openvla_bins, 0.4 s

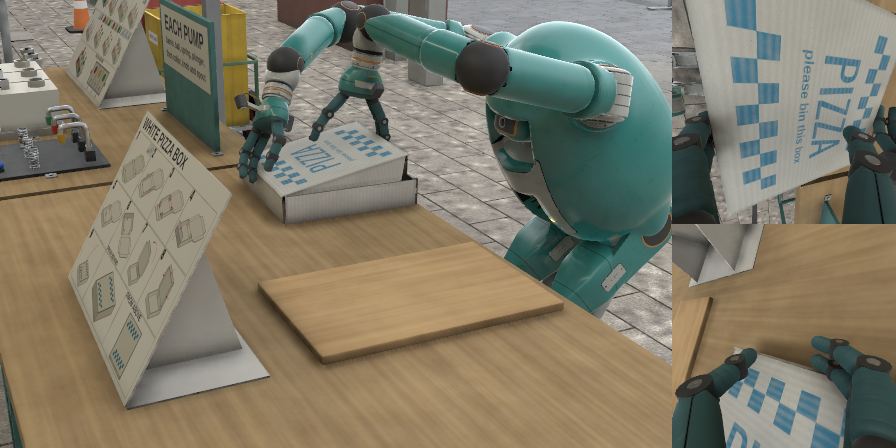R -149 -107 1802, -20 92 -34, -57 18 80, 60, tips 0 -39 145, 12 38 146, -12 38 147. L 26 -173 1886, -21 93 29, -90 -7 -42, 126, tips 0 76 145, 12 -80 144, -12 -80 144. Base. Camera 647, 0 -93 -37

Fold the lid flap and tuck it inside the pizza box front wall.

128 128 128 128 128 128 120 128 128 128 128 128 128 128 128 128 130 139 133 128 128 128 242 128 128 128 128 131 129 128 131 129 128 128 128
